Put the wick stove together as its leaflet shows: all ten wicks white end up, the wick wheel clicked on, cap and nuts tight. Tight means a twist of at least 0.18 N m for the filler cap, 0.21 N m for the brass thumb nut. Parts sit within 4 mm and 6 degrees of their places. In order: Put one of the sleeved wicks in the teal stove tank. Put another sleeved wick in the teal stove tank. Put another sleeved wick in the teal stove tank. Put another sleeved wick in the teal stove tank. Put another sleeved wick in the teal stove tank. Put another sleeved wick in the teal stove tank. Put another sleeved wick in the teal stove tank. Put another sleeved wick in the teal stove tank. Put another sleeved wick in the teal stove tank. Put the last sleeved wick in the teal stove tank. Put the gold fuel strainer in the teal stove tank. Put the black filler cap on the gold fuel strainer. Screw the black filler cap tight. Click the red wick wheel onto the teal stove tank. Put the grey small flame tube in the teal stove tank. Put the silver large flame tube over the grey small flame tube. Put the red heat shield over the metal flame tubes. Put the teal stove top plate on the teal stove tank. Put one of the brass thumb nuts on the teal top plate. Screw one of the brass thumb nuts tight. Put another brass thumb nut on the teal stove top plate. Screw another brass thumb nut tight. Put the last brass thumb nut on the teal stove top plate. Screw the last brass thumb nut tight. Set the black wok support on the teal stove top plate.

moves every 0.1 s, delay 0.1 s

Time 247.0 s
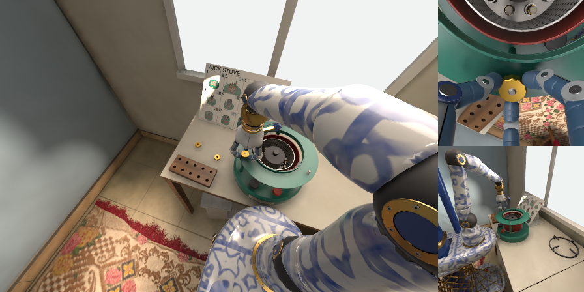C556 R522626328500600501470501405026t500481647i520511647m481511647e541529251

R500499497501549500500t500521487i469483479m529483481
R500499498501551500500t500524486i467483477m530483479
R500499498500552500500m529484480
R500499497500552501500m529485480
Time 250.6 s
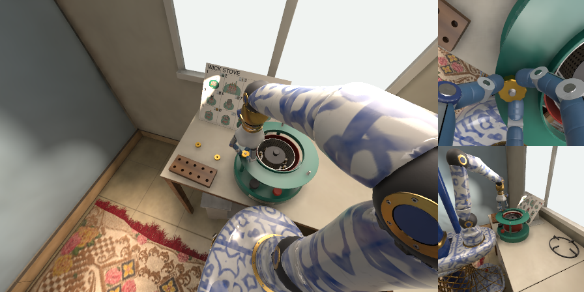C556 R522627328499600499597501475021t500483645i518503646m487514646e541529252

R501498497501508500500t502522487i462499478m522471479
R501498497500508500500t502522487i462500478m521470479
R501498498500508500500t502522487i461501477
R501501498501498500500t502523487i461502477m521469478
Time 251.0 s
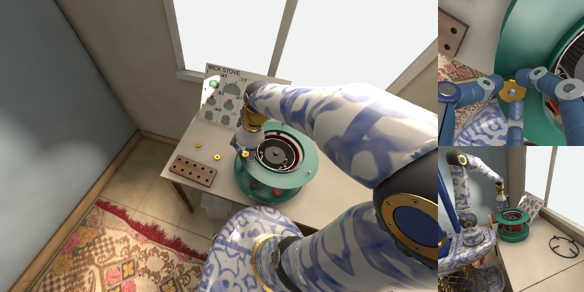C556 R522627328499600499593501463020t500483645i518503646m486515646e541529251

Rt502522487m521468478
R500500497t502522487i462503477m521467478
Rt502522487
Rt502522487i462503477m521466477
Rt502522487
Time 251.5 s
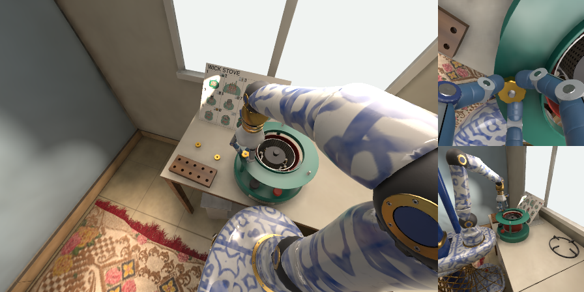C556 R522627328499600500594501467020t500483645i517504646m485514646e541529251

Rt502522488m521465477
Rt502522488
Rt502522487
Rt502522487i463502478m522466476
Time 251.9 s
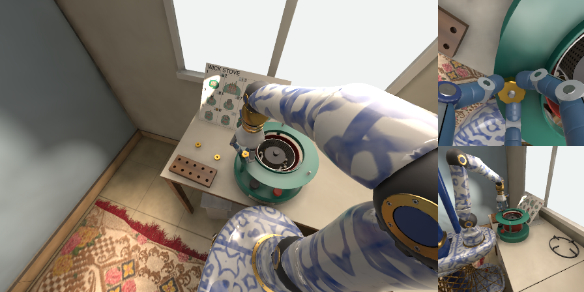C556 R522627328499600500595501467020t500483645i516505646m483513647e541529251

Rt502522488
Rt502522488
Rt502521488
Rt502521488m525469476
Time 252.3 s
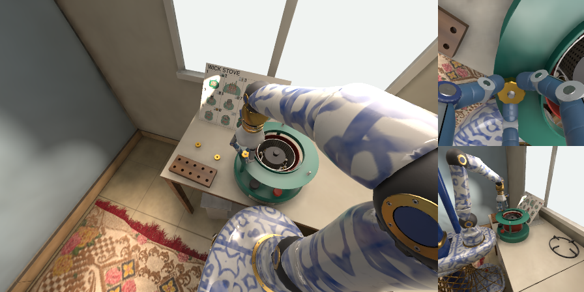C556 R522627328499600500595501468020t500484645i515506646m480510647e541529251

Rt502521488
Rt502521488m526470476
Rt502521488
Rt502521488
Rt502521488i464501479
Rt502521488
Rt501521488
Rt501521488m527470475
Rt501521488
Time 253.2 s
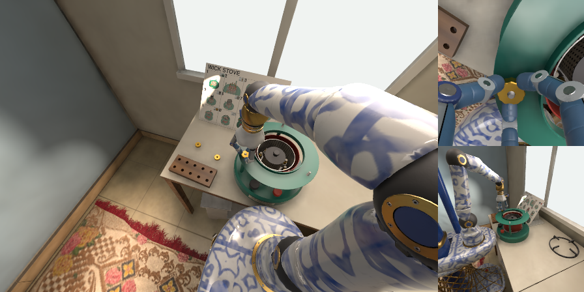C556 R522627328499600500595501468021t500484645i515507646m480510647e541529251

Rt501521488m527471475
Rt501521488
Rt501521488i465501479
Rt501521488
Rt501521488
Rt501520488
Rt501520489i465501480m528471475
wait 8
R500500497500501500500
Rt501520489i466501480m529472474
hold
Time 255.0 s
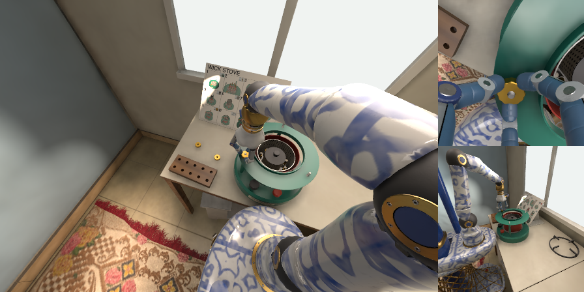C556 R522627328499600500595501468021t500484645i515507646m480510647e541529251

hold
Rt500511495i480498490m519483488
R500499498t500501500i498500500m502498500
Rt500499500i500501500m499500500
R500498498t500499500i501502500m498500500
R500493498t500499499i501502499m498500499
R498487499500500499500t500498499i501502499m498500499
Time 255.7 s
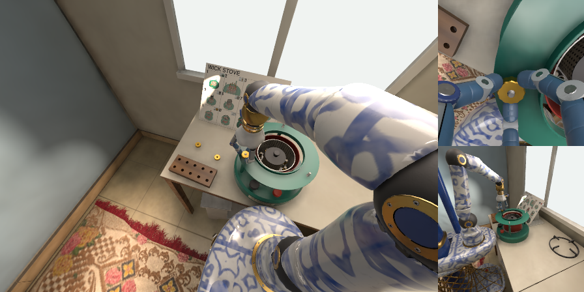C556 R522626328499600500594501467026t500481646i518507646m478511648e541529251

R492482504500497499500t500493500i506505500m496503499
R485482511500493499500t500493501i506505501m498502500
R474495520500484500500t500494501i505505501m499502500
R465512527500474500500t500497501
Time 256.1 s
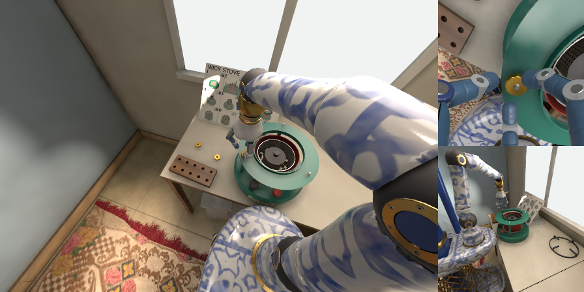C556 R518619332500600500597500475036t500475646i522512646m475513647e541529256

R460524531500469500500
R459531532500468500500
R460535531501467501500
R460537531501466501500
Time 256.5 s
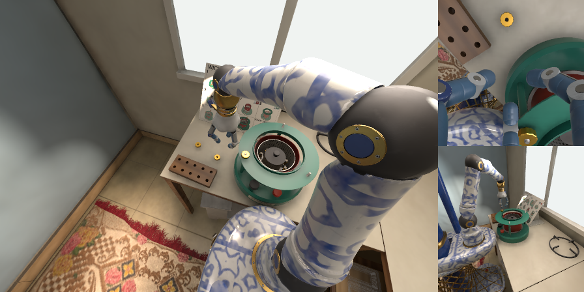C556 R500629346501600499598499522039t500473646i523513647m476514647e540538281

R461537530501466501500
R462538529501467501500
R464539527501467500500
R466539525501468500500e482554547
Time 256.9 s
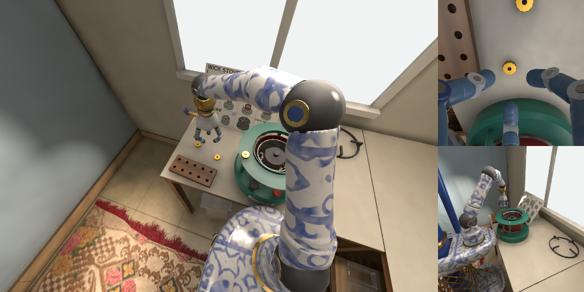C556 R485643358500600498578501562039t500473646i524514647m476514647e535549298

R471537522501472501500
R478534517502477501500
R485530510502486501500
R491526505
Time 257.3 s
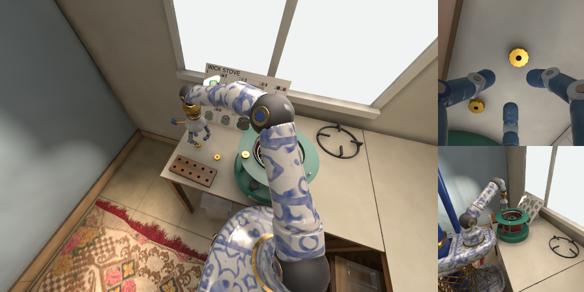C556 R472661369501600499543501590039t500473646i524514647m476514647e525570313

R496519501501498500500
R499512499501499500500
R500506498
hold
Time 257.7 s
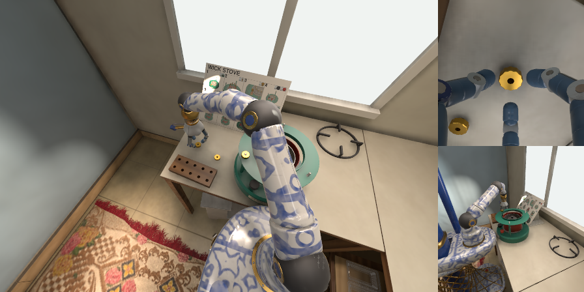C556 R470668370501600499541500591039t500473646i524514647m476514647e523573314

hold
R501502498
R502504498500500501500
R502508498
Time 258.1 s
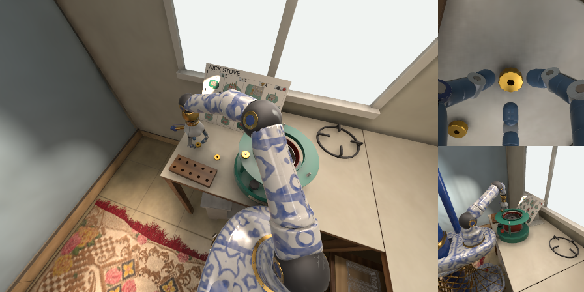C556 R470669370500600500541500591039t500473646i524514647m476514647e524573315

R502512498
R501512498
R500508498
R500504498
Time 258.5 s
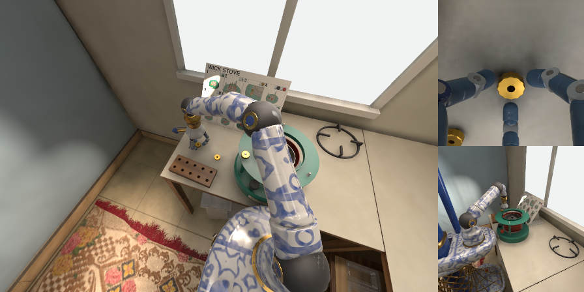C556 R471673370500600499541501591039t500473646i524514647m476514647e524575316

hold
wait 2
R499501498t500504500i496498500m505498500
R499502498
Rt500504500i496497500m505498500
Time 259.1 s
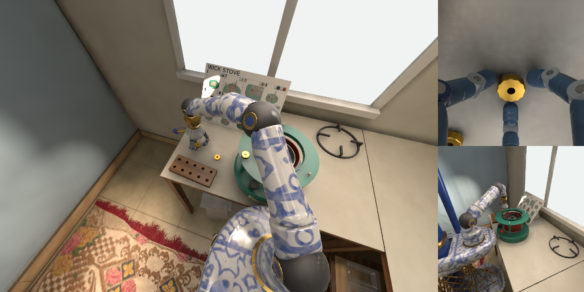C556 R471674370500600500541501591035t500474646i522513647m477513647e524575316

Rt500504500i496497500m505497500
Rt500504500i496497500m505497500
Rt500504500i495498500m505497500
Rt500501500i498499499m502499499
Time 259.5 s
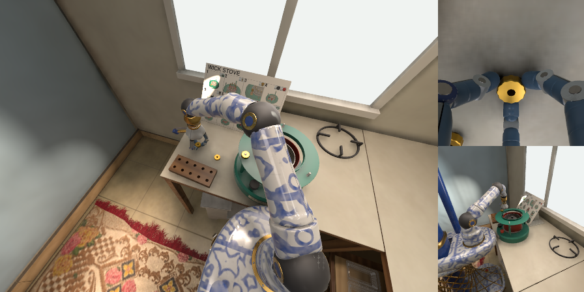C556 R471674370500600500541501591026t500479647i518510647m482510647e524575316

Rt500505498i492496496m508495496
Rt500510495i486492492m514492492
R500499499t500513493i483490490m517490490
R500493499t500513494i484491491
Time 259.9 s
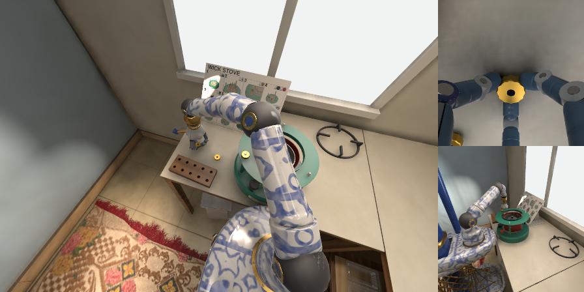C556 R471674370500600499541501591023t500480646i517509646m483509646e524575316

R501485498501499500500t500512495m516491491
R501477497501495500500
R502471498500489500500e509502503
R505466498499479500500e513502504
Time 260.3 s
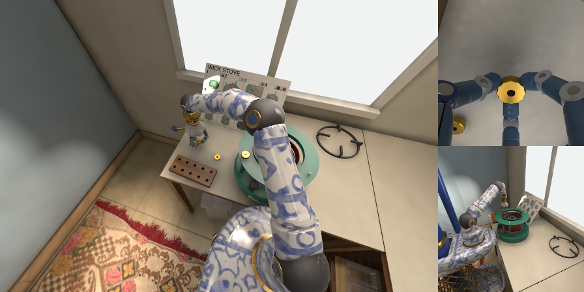C556 R471666370500600500536500593023t500480646i517509646m483509646e525571314

R509463498499471500500e514500503
R513460497500467500500e517497501
R517460497500465499500e519497501
R523462496499464499500
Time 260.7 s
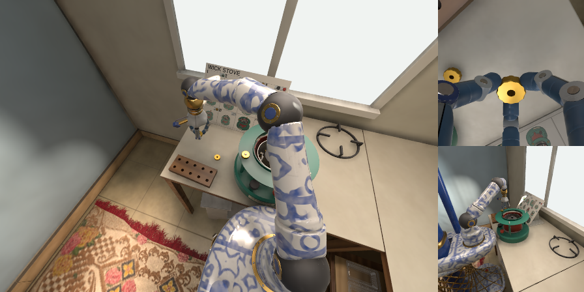C556 R477647370499600500484499599023t500480646i517509646m483509646e534563311

R527465496499463500500
R532469496499463500500
R536472495499463499500
R538476496499464499500
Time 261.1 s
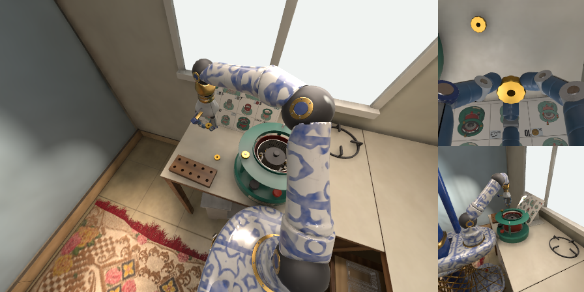C556 R491633369500600500433500574023t500480646i517509646m483509646e546556306

R539479496499464500500e530505501
R541482495499464500500e532507501
R543485495499464499500e530508500
R544486495499463499500e529509500
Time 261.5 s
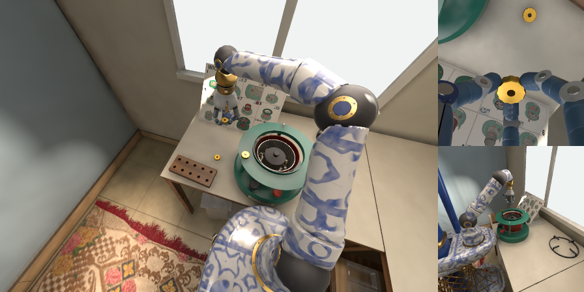C556 R509624367500600500404500527023t500480646i517509646m483509646e560553300

R543487495499463500500e529511500
R543488494499464500500e529513500
R544488495500464500500
R544489495500464500500
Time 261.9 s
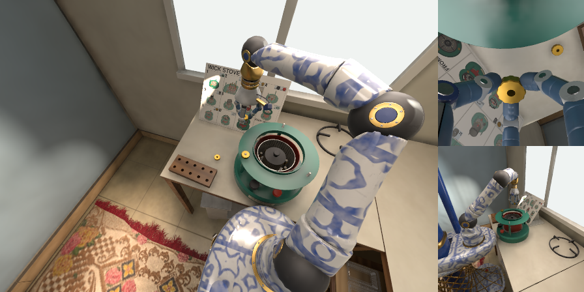C556 R526619366500600500402500478023t500480646i517509646m483509646e570553296

R543490494499464499500
R542492495499464499500
R541494495500466500500e524521505
R537497495500470500500e522522506
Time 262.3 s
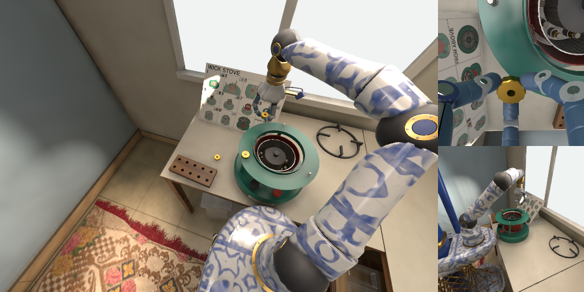C556 R545615365500600500429500430023t500480646i517509646m483509646e582554290

R532500495500474500500e516519509
R525504496500481499500e512518510
R520508497500489499500
R512511497500495500500
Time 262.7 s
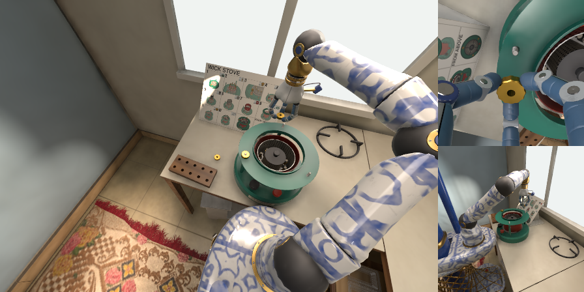C556 R560616364500600500458500409023t500480646i517509646m483509646e593559286

R505510497
hold
hold
R499500498
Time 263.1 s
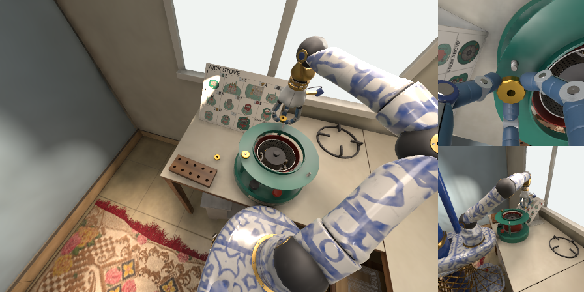C556 R561619364500600500459500409023t500480646i517509646m483509646e594560285

hold
R500500498t500514493i482489490m519490489
R502500498t500518491i478487487m523488486
R504501497
R505501497i477487486m523487486
R505501497
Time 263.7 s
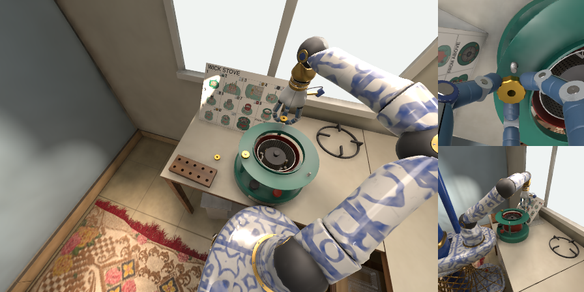C556 R562619364500600500459500409022t500480646i517509646m484510646e595560285

R505501497
R505501497
R503503497
R500504498
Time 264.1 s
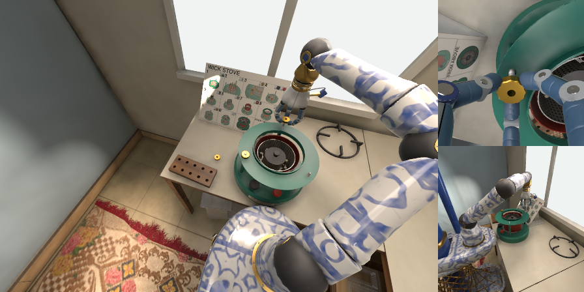C556 R565620363500600500459500409022t500480646i518509646m484510646e596561284

R499504498
R499505498
R500505498i476489486m522486486
R500505498
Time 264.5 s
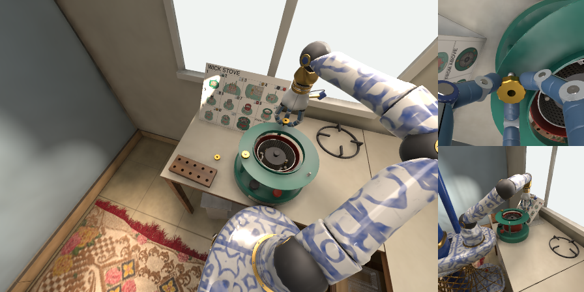C556 R565622363500600500459500409022t500480646i518509646m484510646e596561284

R500505498
R499505498
R499504498
R500504498
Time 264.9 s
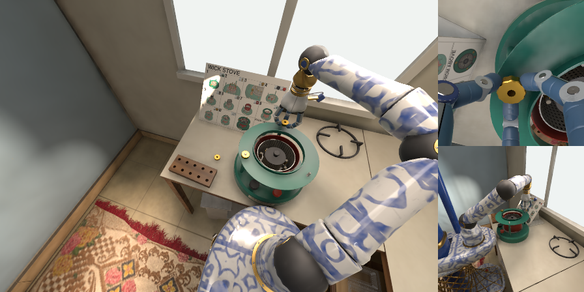C556 R564624363500600500459500409022t500480646i517510646m484509646e597562284

R500505498
R500504498
hold
R500501498
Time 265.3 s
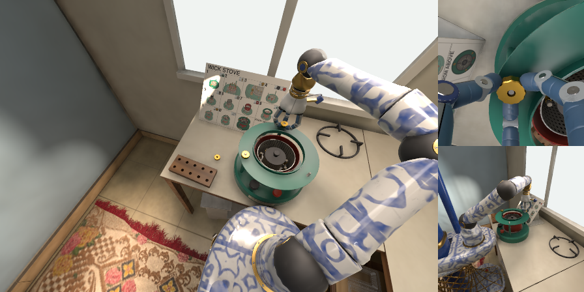C556 R565626363500600500459500409022t500480646i517510646m484509646e597562284

hold
hold
R500500498501510500500i479488488m522489487
R500500498501522500500t500516492i481489489m521490488
R500500498500537500500t500514493i481490490m519490489e492503513
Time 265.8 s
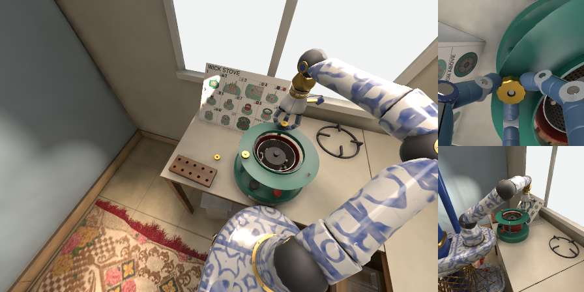C556 R565626363500600500445500417022t500480646i517508646m484510646e596560283

R500499499501550500500i482492490m517489490
R500499499501555500500t500513494i482493491m516488491
R499499498501556500500i481494491m515488491e487497512
R500499498501557500500t500512494m514488491
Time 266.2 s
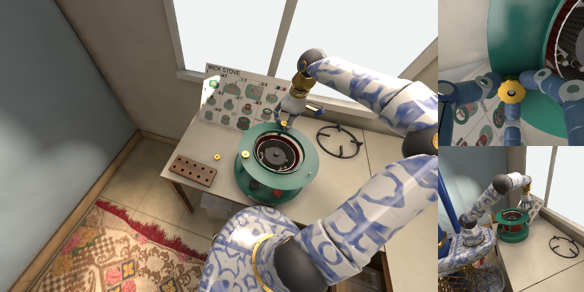C556 R565626363501600500404500473022t500480646i518508646m485511646e592556282

R500499498501556500500i482495492m514489492
R499499498501556500500t500512495
R500499498501556500500e488501514
R499499498501556500500
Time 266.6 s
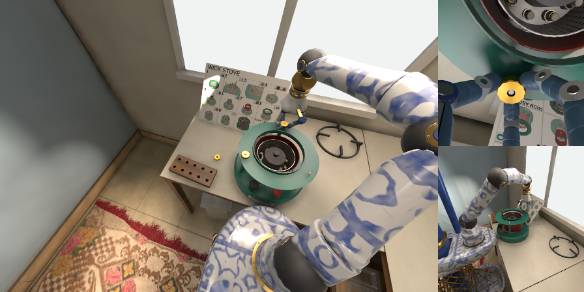C556 R565626363500600499424501565023t500480646i518509646m484510646e583548281

R500499498501557500500
R500499499501557500500e490504516
R499499499501556500500
R499499498501556500500
